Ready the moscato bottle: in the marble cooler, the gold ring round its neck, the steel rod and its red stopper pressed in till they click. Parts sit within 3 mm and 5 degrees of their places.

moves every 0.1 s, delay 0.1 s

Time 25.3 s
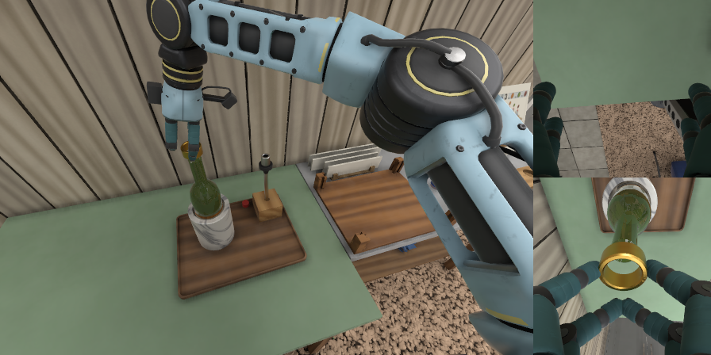C544 R456568343474596501526508404034t518476630i519526632m481505625r481495625e538526306 L376571283500600500598500519112t519566631i519434631m481434631r481566631e382527207 E490544

R500514499i498449465
R502517499i498449465
R503522499i498449465
R502530499i498449465e502509505
R501534499i498449465
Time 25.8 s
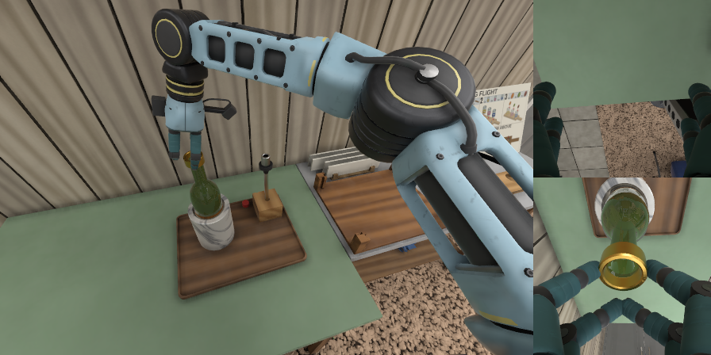C544 R456575343475597497526504403034t518476630i519526632m481505625r481495625e537530307 L376571283500600500598500519112t519566631i519434631m481434631r481566631e382527207 E490544

R501532499i498449465
R502525499i498449465
R502519499i498449465
R502512499i498449465
Ri498449465
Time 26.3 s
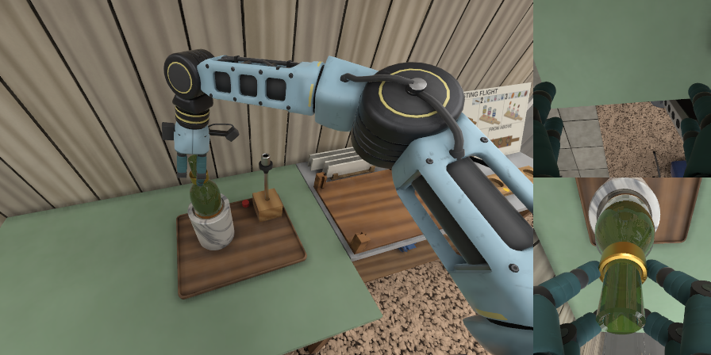C544 R456587343475597497526504403034t518476630i519526632m481505625r481495625e538534309 L376571283500600500598500519112t519566631i519434631m481434631r481566631e382527207 E490544

Ri498449465
R501500499i498449465
Ri498449465
Ri498449465
Rt500526490i498458477m500479486r500521486
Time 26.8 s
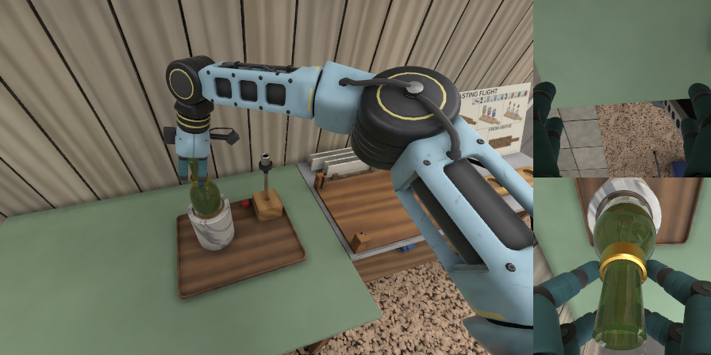C544 R456589343475597497526504403034t518476630i519526632m481505625r481495625e538534310 L376571283500600500598500519112t519566631i519434631m481434631r481566631e382527207 E490544

Rt500509497i499484495m500493496r500507496
Rt500499500i500501500m500501500r500499500
Rt500497500i500503500m500503500r500497500
R501500499500500500500t500495500i500505500m500504500r500496500
Rt500490501i500508500m500518504r500482504
Rm500521505r500479505
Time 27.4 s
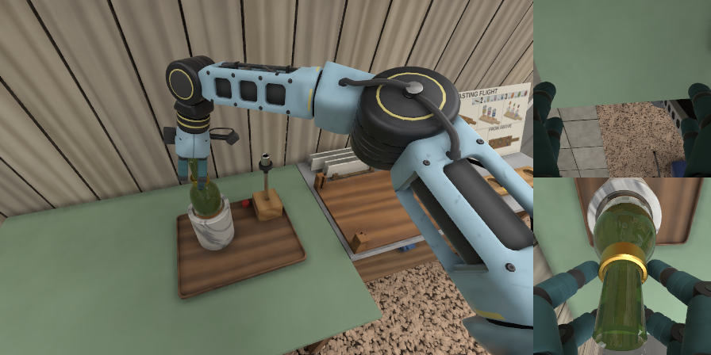C544 R456589343475597497526504403041t518473630i519529632m481508625r481492625e538535310 L376571283500600500598500519112t519566631i519434631m481434631r481566631e382527207 E490544

Rt500498501i500502500m500519505r500481505
Ri500499499m500512502r500488502
Rm500507501r500493501
R503497499t500497500i500502500m500507501r500493501
R510488501i500503500
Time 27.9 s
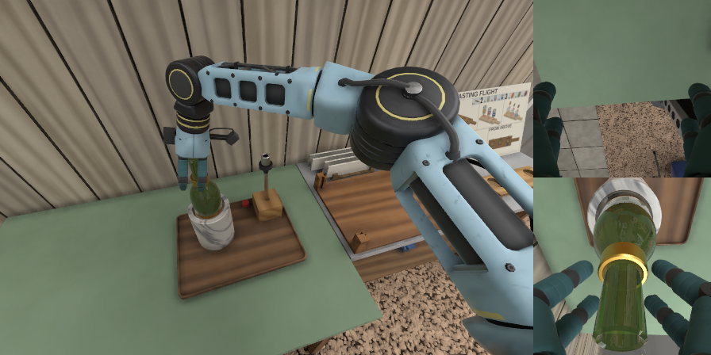C544 R456589343476597497526504403051t518467631i519534631m481529631r481471631e538535310 L376571283500600500598500519112t519566631i519434631m481434631r481566631e382527207 E490544

R520476503t500505500i500495500m500496500r500504500
R530466506500501501500t500505500i500495500m500495500r500505500e523483500
R538463509500502503500t500505500i500495500e532482500
R548469516499504508500t500503499i500495499m500495499r500505499e549489502
R558479524499506514500t500510498i500485497m500485497r500515497e566500503
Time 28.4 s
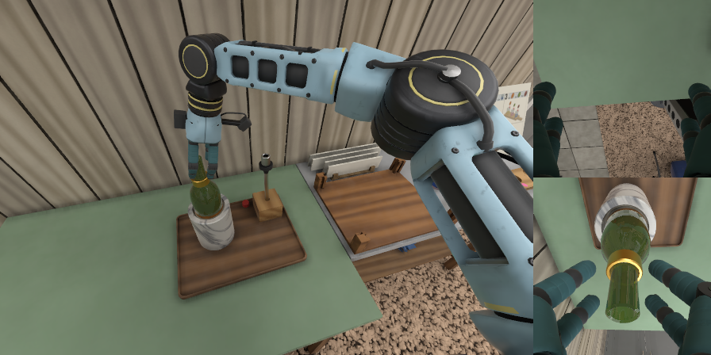C544 R464579345474597498525505403045t518470631i519531631m481530631r481470631e546530310 L376571283500600500598500519112t519566631i519434631m481434631r481566631e382527207 E490544

R567489532498509520500t500504499i500494499m500494499r500506499e578513502
R573496536497510524500t500499501i500502501m500503501r500497501e580522497
R574501538496511525500e574530492
R571505537495511526500i500505501m500506501r500494501e563534489
R557518532495510525500t500499500
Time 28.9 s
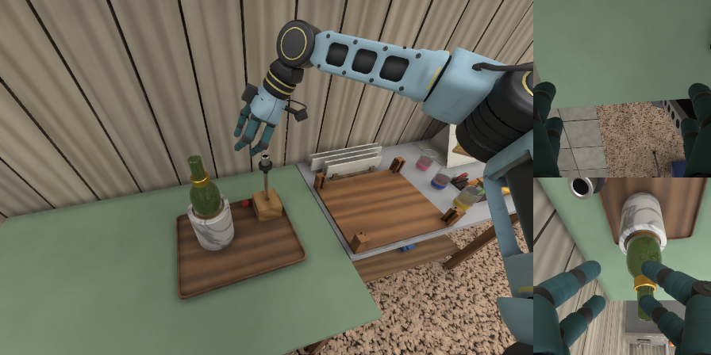C544 R490574359448586500511507401037t518473631i519526631m481526631r481475631e577534309 L376571283500600500598500519112t519566631i519434631m481434631r481566631e382527207 E490544

R540531525495509523500
R520538516496507518500
R505535508497505512500
R498523502
hold
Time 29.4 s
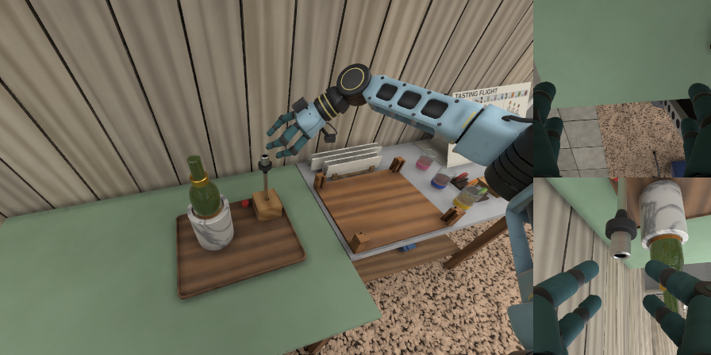C544 R505585369425566502498501400040t518472631i519528631m481528631r481472631e592550306 L376571283500600500598500519112t519566631i519434631m481434631r481566631e381527207 E490544

R500503498500500501500
hold
R501500499
hold
R496503500
